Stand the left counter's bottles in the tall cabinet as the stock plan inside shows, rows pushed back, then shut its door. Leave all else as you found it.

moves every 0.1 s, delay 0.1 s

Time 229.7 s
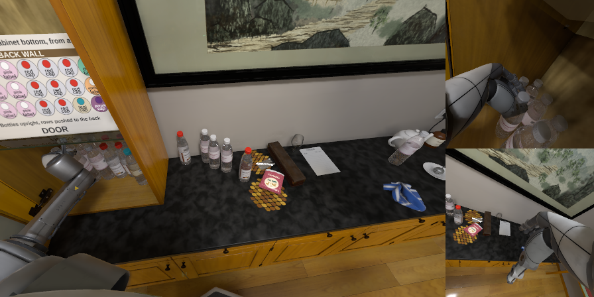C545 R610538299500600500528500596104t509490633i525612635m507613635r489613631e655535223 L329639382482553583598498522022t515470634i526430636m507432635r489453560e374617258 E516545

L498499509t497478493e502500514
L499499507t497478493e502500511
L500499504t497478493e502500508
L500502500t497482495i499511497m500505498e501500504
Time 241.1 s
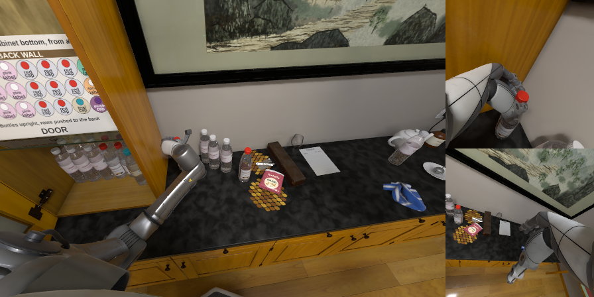C545 R610538298500600500528500596104t509490633i525612635m507613635r489613631e654534222 L445641401510554583599500489022t516468634i526429635m507431634r488453560e426640283 E516545

L502498446t499481494e497510460
L500498446500499499500t499481494e496508458
L498498445t498481494e495505456
L495498445500499500500t498481494e492503455
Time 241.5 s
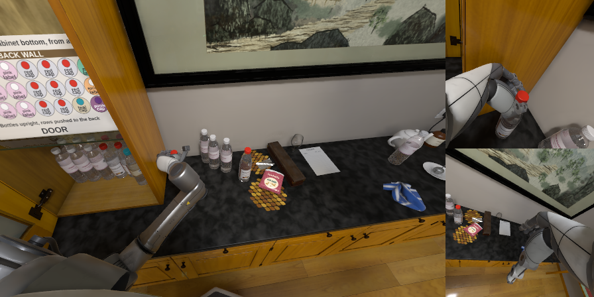C545 R610538299500600500528500596104t509490633i525612635m507613635r489613631e654534223 L446640378509554583599499490022t516468634i526429635m507431634r488453560e424645265 E516545

L492498447t498481494e489500455
L486499450t498481494e484496454
L478499453t498481494e477491452
L470498459501501500500t498481494i498512496e471487454
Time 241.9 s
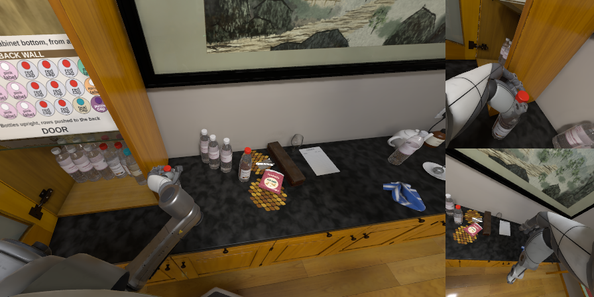C545 R610538299500600500528500596104t509490633i525612635m507613635r489613631e654535223 L443640356509555583600499490022t516468634i526429635m507431634r488453560e419645245 E516545

L464498467501502499500t498481494e467483458
L459498477500502499500t498481494e464479466
L454497486500502500500t498481494e461475474
L450497496500502500500t498481494e460473481
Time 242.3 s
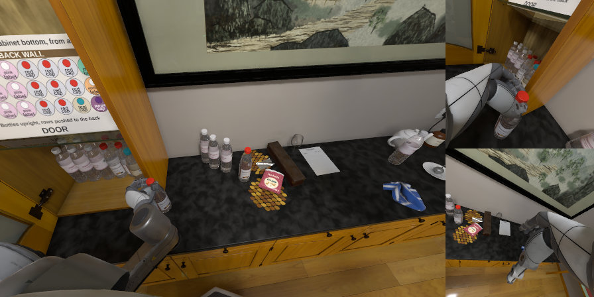C545 R610538299500600500528500596104t509490633i525612635m507613635r489613631e654535224 L429639342511554583599498488022t515468634i526429635m507431634r488453560e405637227 E516545

L448497505501502500500t498481494e461473489
L447496511501502500500t498480494e463473496
L447496515500502500500t498480494e466475501
L448496518500502500500t498480494e469476505
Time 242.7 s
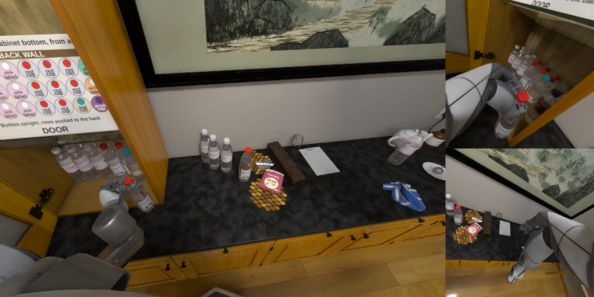C545 R610538299500600500528500596104t509490633i525612635m507613635r489613631e654535224 L407639344515554583599497484022t515468634i525429635m507431634r488453560e388625221 E516545

L449496521501502500500t498480494e472477508
L452496522t498480493i499511497e476479511
L457496522500501501500t498480494e482485514
L468497524500501501500t498480494e496501516
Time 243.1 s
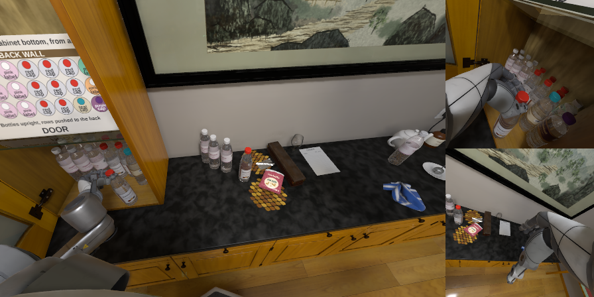C545 R610538299500600500528500596104t509490633i525612635m507613635r489613631e655535224 L386638353518553583598497480022t515469634i526429635m507431634r488453560e376615224 E516545

L481499526500501500500t498480494e503510522
L492500528t498480493e503510527
L499501529501499500500t498480493e502509530
L501502526t498480494
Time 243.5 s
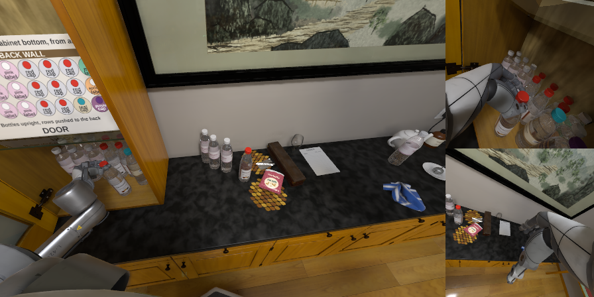C545 R610538299500600500528500596104t509490633i525612635m507613635r489613631e655535224 L377638365520554582598497478022t515469634i526429635m507431634r488453560e374616232 E516545

L501501521t498480494
L501500516t498480494
L501500512t498480494
L501500510t498480494m499507497
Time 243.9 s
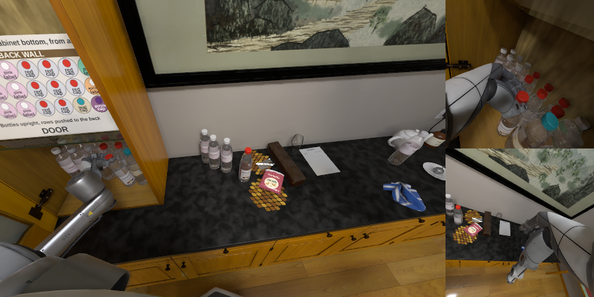C545 R610538299500600500528500596104t509490633i525612635m507613635r489613631e655535223 L377640375519553582598497479022t515469634i526429635m507431634r488453560e376619242 E516545

L501499509t498480493e499500512
L500500505t498480493
L500500502t498480494
L500502499500500500500t499490498i499505499m500503499
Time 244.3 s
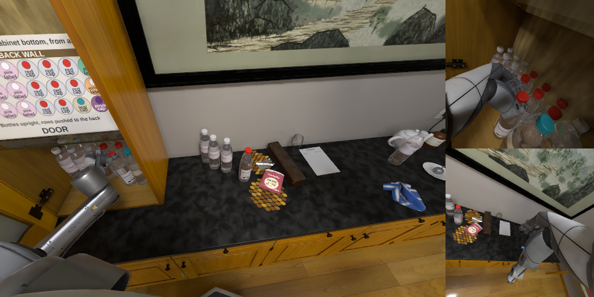C545 R610538299500600500528500596104t509490633i525612635m507613635r489613631e655535223 L377640379519553582598497479022t515469634i526429635m507431634r488453560e376619247 E516545

Lt500500501i500501500m500501500
Lt500501500i500499500m500499500
hold
L500500499t500500499i500499500m500498500
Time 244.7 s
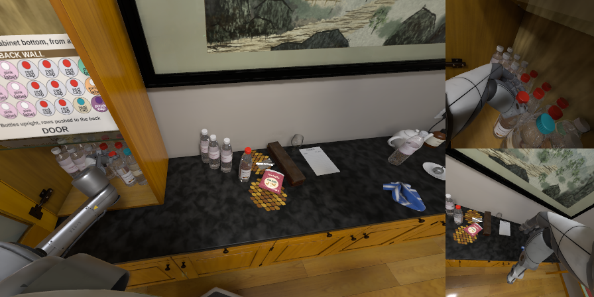C545 R610538299500600500528500596104t509490633i525612635m507613635r489613631e654535224 L377641380519553582598497479025t515471635i526428636m507431634r488453560e376620247 E516545

Li500499500
Lt499505500i500495500m500495500
Lt499507500i500494500m500493501r500502505
Lr501503507
